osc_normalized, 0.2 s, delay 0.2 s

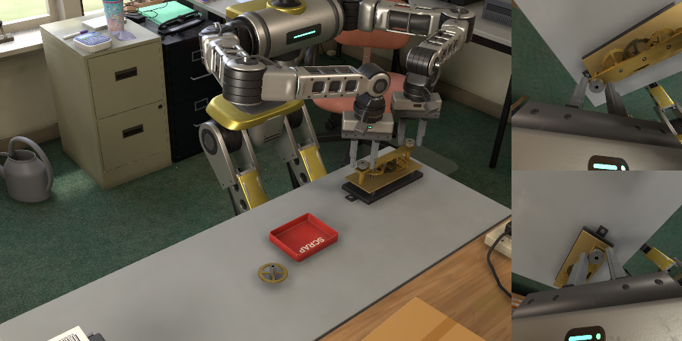R 420 -81 873, 0 0 -100, -70 -71 1, 33. L 421 87 874, 0 0 -100, -67 -74 0, 33. Base. Camera 1232 -1039 1634, -66 52 -54, 62 79 0

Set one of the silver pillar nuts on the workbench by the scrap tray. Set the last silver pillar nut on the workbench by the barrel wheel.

[0.000, 0.000, 0.000, 0.002, -0.002, -0.670, 0.39, 0.000, -0.004, 0.000, 0.008, -0.009, -0.669, 0.39, 0.000, 0.000, 0.000]
